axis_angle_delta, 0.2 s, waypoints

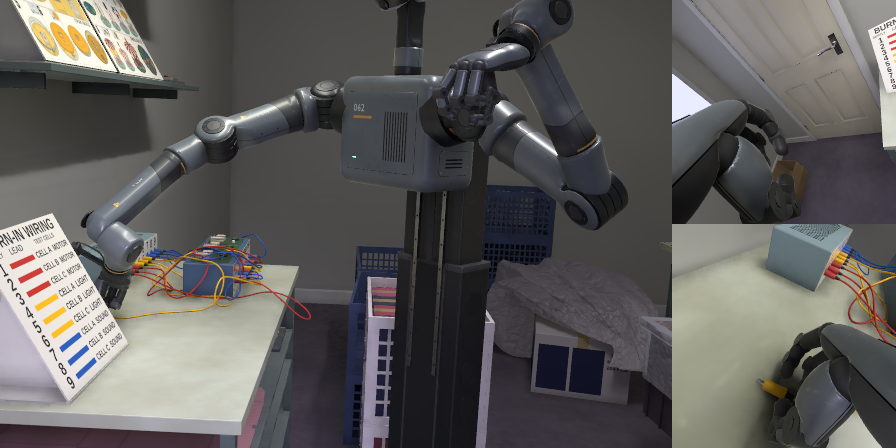R 609 -399 830, 30 -15 -94, -60 -80 -6, 11, tips 17 27 107, 26 65 109, 6 44 75, -13 40 66. L 393 440 1297, 20 -2 -98, -97 11 -20, 10, tips 18 -28 107, 26 -65 109, 6 -44 75, -13 -40 67. Base. Camera 1235 1110 1307, -66 -74 -16, -75 66 4

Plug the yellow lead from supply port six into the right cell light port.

right position: 0.2 -0.4 -1.2; rotation: -0.16 -0.83 0.54 0.6; gripper: 1.1; thumb: -0.1 -0.1 0.0; index: 0.0 0.0 0.0; middle: 0.0 0.0 0.0; ring: 0.0 0.0 0.0
left position: 0.0 0.0 0.0; gripper: 1.0; thumb: 0.0 0.0 -0.1; index: 0.0 -0.1 0.0; middle: 0.0 0.0 0.0; ring: 0.0 -0.1 0.0
base: 0.0 0.0 0.1
